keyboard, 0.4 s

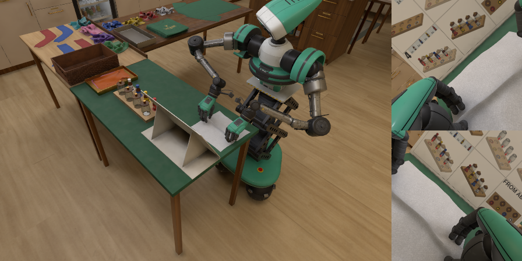R 79 956 1096, -4 100 -4, -66 -5 -75, 25, tips 15 18 124, 24 58 126, 6 57 125, -10 41 65, -21 39 60. L 204 956 941, -5 100 -3, 82 6 56, 15, tips 15 -27 124, 24 -57 125, 7 -57 125, -10 -40 66, -21 -39 59. Base. Camera 1792, 1 69 72, 100 -2 0

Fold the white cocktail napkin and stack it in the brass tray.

R> d3 w2 x2 index 0 -7 0 middle 0 -6 0 L> d3 w2 x15 thumb 0 -6 0 index 0 7 0 middle 0 7 0
